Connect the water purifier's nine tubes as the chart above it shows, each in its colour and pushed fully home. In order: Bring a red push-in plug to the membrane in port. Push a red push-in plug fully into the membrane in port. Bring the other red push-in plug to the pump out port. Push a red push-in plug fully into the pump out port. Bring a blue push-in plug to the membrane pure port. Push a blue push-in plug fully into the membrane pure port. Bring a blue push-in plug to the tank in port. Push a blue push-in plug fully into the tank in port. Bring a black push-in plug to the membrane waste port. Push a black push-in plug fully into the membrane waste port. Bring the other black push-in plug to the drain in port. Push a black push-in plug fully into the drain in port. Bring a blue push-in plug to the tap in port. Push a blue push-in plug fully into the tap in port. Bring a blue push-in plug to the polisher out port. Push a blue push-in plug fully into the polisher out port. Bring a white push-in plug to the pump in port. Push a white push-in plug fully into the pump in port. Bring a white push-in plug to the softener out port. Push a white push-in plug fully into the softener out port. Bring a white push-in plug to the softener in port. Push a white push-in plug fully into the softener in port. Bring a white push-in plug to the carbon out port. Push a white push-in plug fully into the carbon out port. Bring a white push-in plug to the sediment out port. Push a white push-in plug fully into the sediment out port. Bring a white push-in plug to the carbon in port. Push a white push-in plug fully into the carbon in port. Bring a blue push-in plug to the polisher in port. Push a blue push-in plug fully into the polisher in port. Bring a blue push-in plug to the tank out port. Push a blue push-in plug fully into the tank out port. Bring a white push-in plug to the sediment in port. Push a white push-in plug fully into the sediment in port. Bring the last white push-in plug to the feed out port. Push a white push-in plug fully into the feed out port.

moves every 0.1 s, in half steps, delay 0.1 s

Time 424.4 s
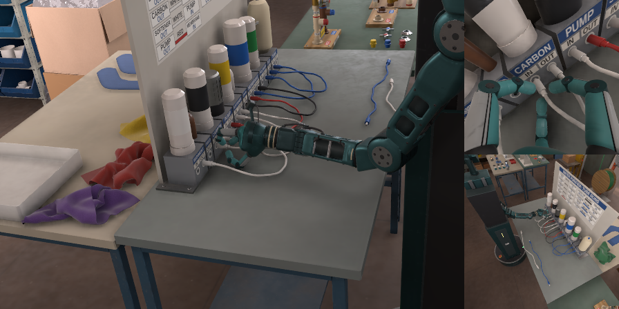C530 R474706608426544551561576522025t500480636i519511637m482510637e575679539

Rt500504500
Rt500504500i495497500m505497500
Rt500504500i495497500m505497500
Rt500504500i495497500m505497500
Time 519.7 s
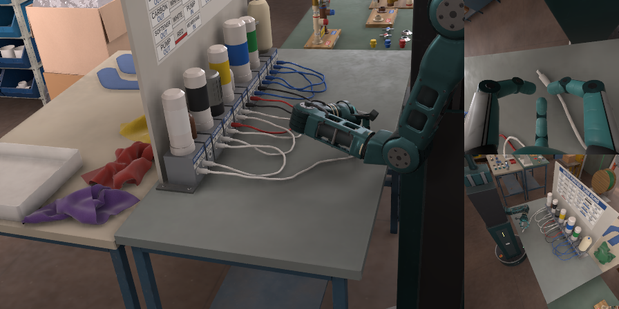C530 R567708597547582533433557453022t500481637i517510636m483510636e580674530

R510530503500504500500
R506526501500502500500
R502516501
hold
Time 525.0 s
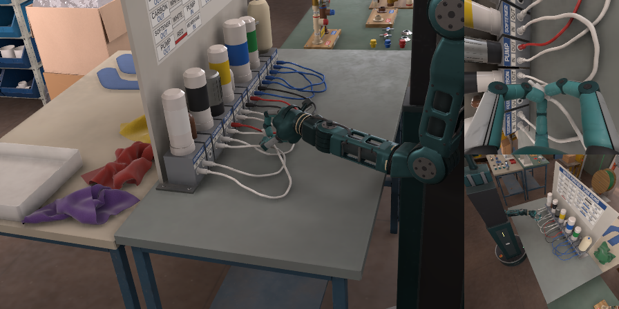C530 R502700605439557555526580445006t500495627i512507636m488507636e592677521

R467494492495470504500
R462494486489466503500
R458496480482462499500
R459500475475460495500
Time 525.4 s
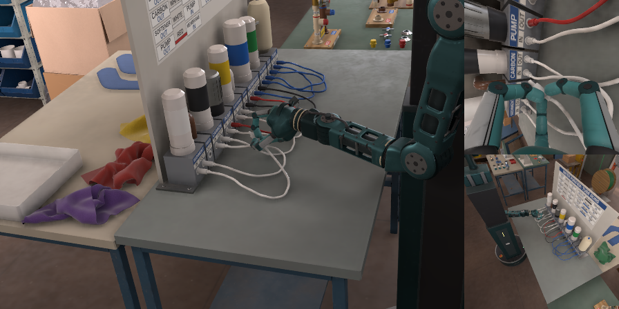C530 R494699602427558535537578449006t500495627i512507636m488507636e590676525

R455502471471458494500
R446514473469460493500
R439530478467466492500
R436534490474476494500
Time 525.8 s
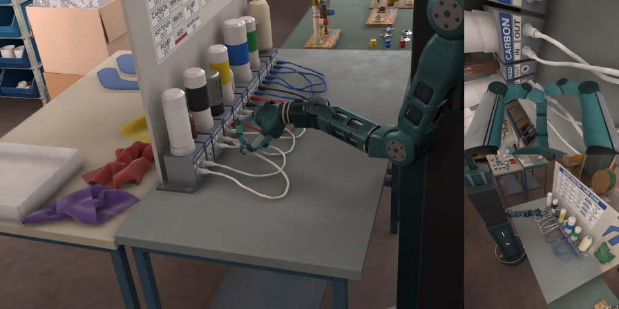C530 R485701596424565505553566447006t500495627i512507636m488507636e582673535

R441528502486488496500
R459518506494496499500
hold
R497500501
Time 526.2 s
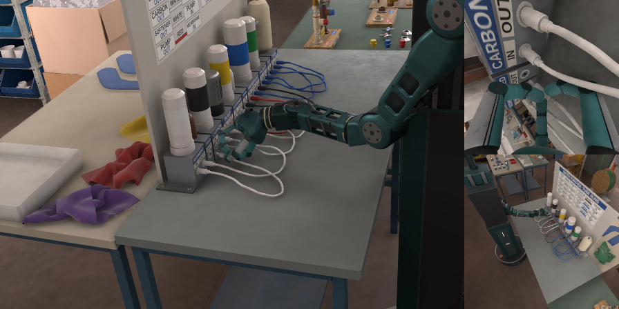C530 R473707595427567487562557446006t500495627i512507636m488507636e571667545

hold
hold
hold
hold
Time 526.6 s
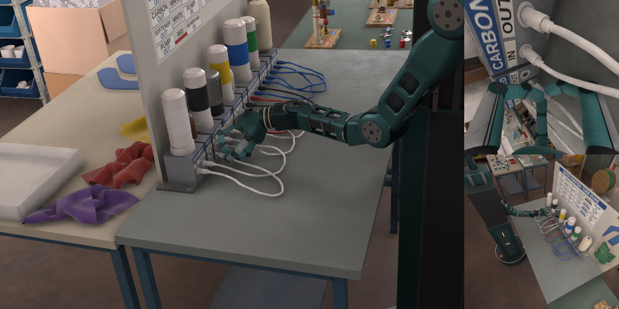C530 R473707595427567487562557446006t500495627i512507636m488507636e571666546

hold
hold
hold
R486504503500498500500
R475506506500494500500
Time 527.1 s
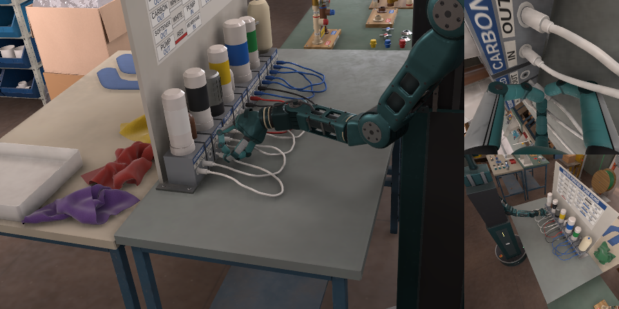C530 R473707595427567487562557446006t500495627i512507636m488507636e571666546

R478504506
R491502504t500501503i483490487m516490487
R496500502
R496498502
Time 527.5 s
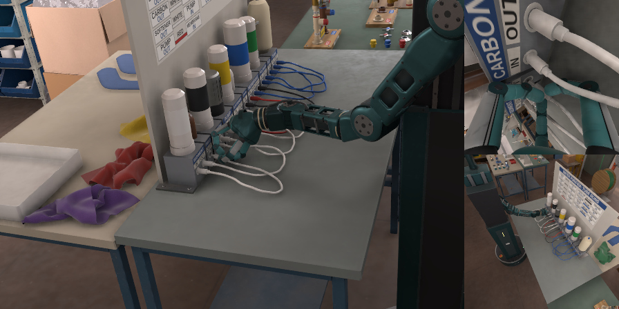C530 R469708596427567485563557447006t500495627i512507636m488507636e567663549

R495498501t500501503i484491487
R495500501t500500503i485492488m515491488
R495500501t500499504i487492490m513492490
Rt500497505i488493492m512493492
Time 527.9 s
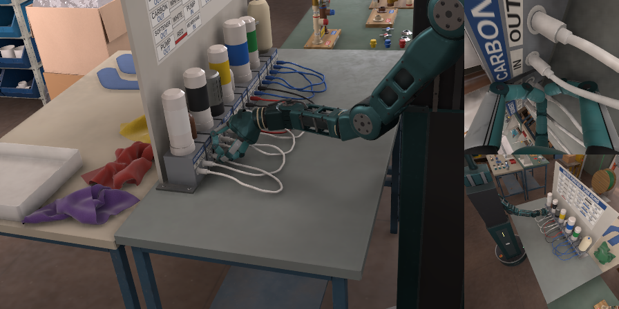C530 R469708596427567485563557447005t500496628i512507637m488507637e566663550

Rt500496506i490494493m510494493
Rt500495506i491495494m509495494
Rt500495506i493496495m508496495
R495498501499500502500t500494506i494496496m506496496
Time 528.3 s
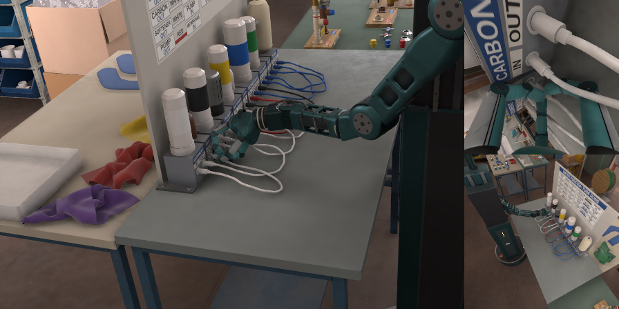C530 R469708596427567486563557447005t500496629i512507638m487507638e566663550

R496494502501506510500i495497496m506497496
R497490505506512517500i495497497m505497497
R497488505508514521500t500496504i495497497
R497490505507512520500i495497497m504498497
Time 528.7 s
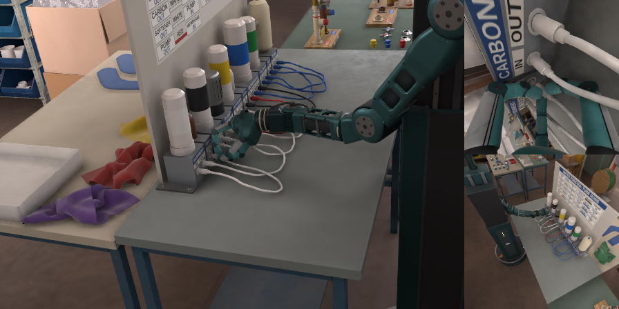C530 R468707597422562490556562446009t500492633i513508638m487507638e568664548

R498492503503508514500i496498497
Rt500498501i497498498m503498498
Ri496498497
Rm504498498
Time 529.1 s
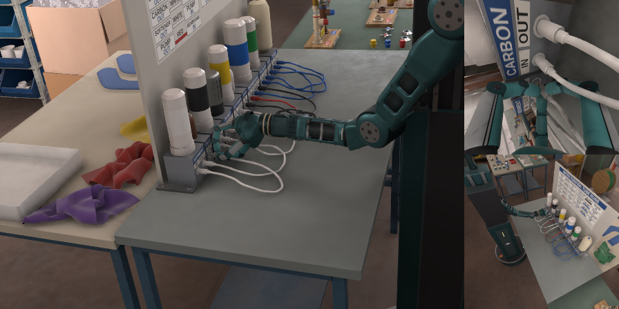C530 R468705598416554497547569445011t500489636i513508638m487508638e569666545

Ri495497496m504497497
R500500500
Ri494497496m505497496
R499500502m506497496
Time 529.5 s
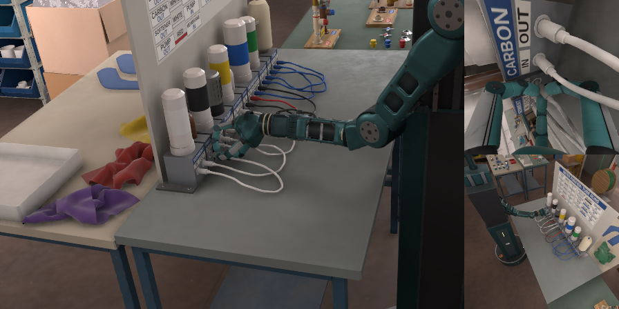C530 R468705598416554497547569445012t500488636i513508638m487508638e569666545

R500498504i493496495
Rm507496495
Ri492496495
Rm508496495
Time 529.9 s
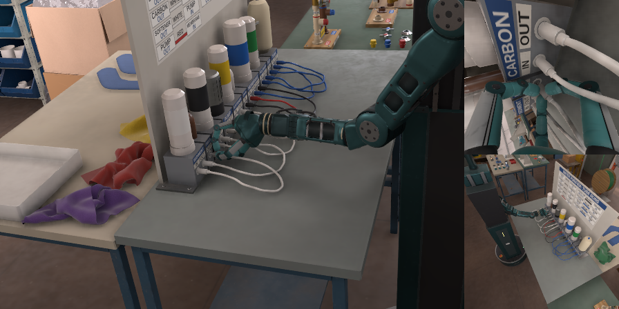C530 R468705598416554497547569445012t500488636i513508638m487508638e569666546

Ri491495494m508495495
R500500500500502500500t500502500i495497496m505497496
R498500499501508503500t500503498i493496495m507496495
R497500498503514507500t500508495i487493490m513493490
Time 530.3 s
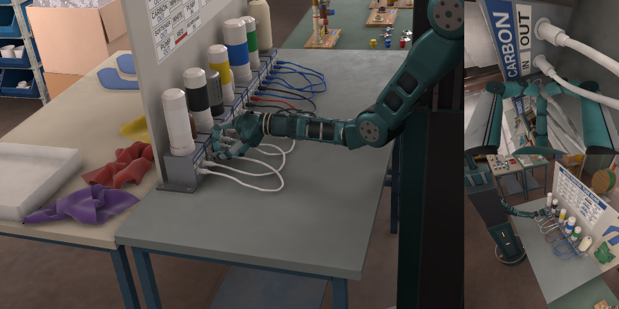C530 R468705598416554497546569444012t500488636i513508638m487508638e569666546

R496498500t500512491i481489484m519489484
R493498500t500511492i480488482m521488482
R493498503t500506495i481489484m519489484
Rt500503498i483490487m517490487
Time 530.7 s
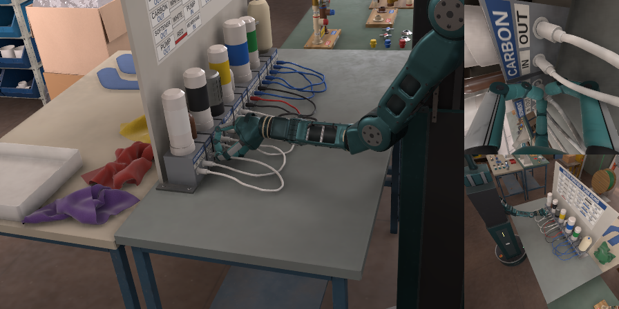C530 R468705598415552503541571443007t500495631i513508637m487508637e570667543

Rt500502500
Ri483490486
hold
R497498501t500501500i487493490m513493490
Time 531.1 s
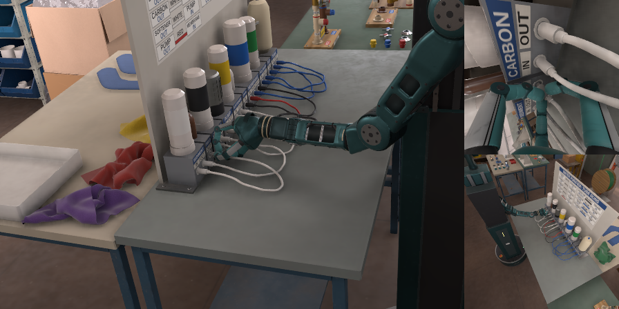C530 R467705598414552503541571443006t500496630i513507638m487507638e569667544

Ri495497497m505497497
Rt500499500i501500500m499500500
Rt500498500m499501500
Rt500497500i502501500m498501500
Rt500497500i502501500m498501500
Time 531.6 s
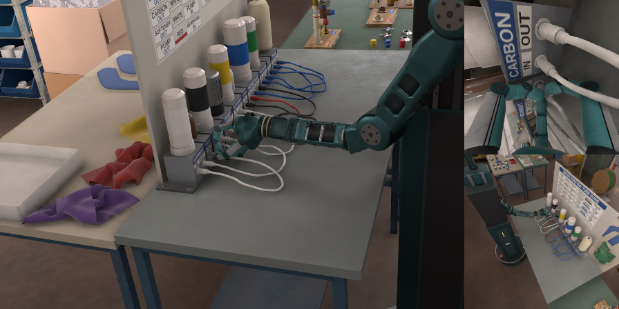C530 R467705599414552503541571443008t500495630i514508638m486508638e569667544

Rt500492501i505503499m495503499
Rt500490504i505503499m496502499
R503502499t500490505i503502499m498501499
R508504495502500504500t500493504i500500499
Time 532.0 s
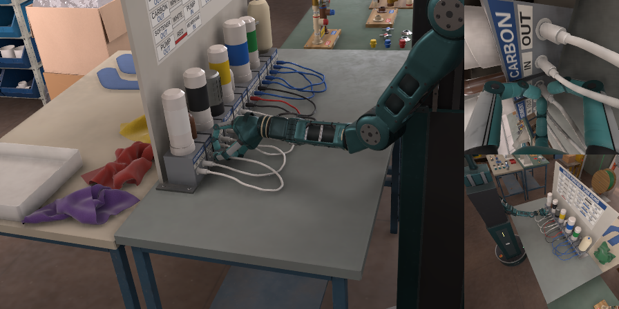C530 R467705599414552503541571443019t500488632i518510637m483510637e569666544

R513502494504502509500t500494504
R516504493505502512500t500496502
R516504493505502512500t500499501
R510504494503502507500
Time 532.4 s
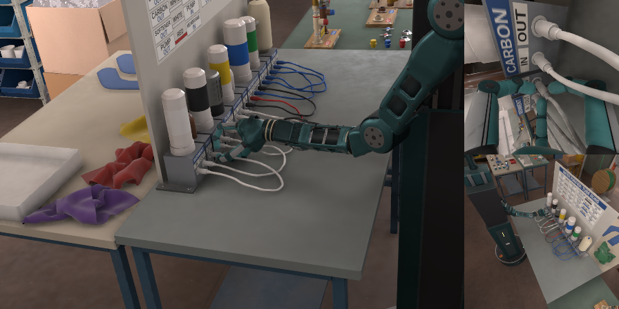C530 R469705597412547505536574444025t500480637i518511637m482510637e571668542

hold
hold
hold
hold
hold
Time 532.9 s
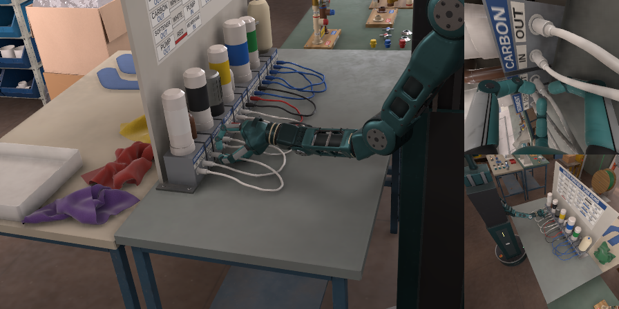C530 R470706597410544506534576445024t500480637i518510637m482510637e572669541

Rt500505500i496497500m505497500
hold
Rt500505500i496497500
Rt500504500i495497500m505497500
Rt500504500m505497500
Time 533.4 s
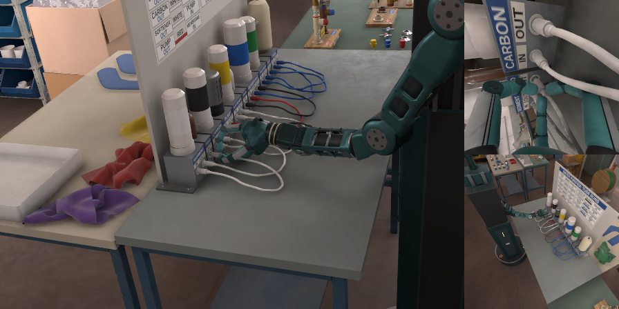C530 R470706597410544506534576445015t500485637i514508637m486508637e572669541

Rt500504500i495497500
Rt500502498i496498497m504498497
Rt500507495i489494492m511494491
R497500501t500510492i485491488m515491487
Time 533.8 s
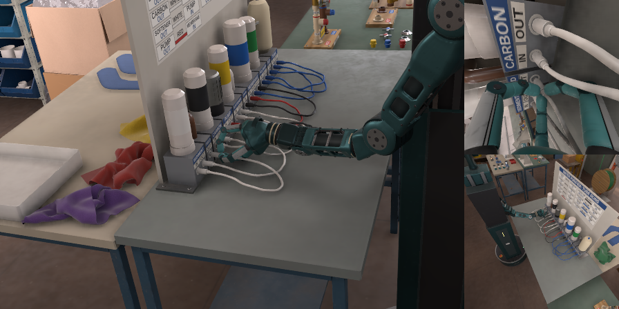C530 R471706597410544506534576445008t500489637i512507637m489506638e572669541

Rt500507496i489494493m511494492
Rt500504498i493496495m507496495
Rt500502500i495497497m505497497
hold
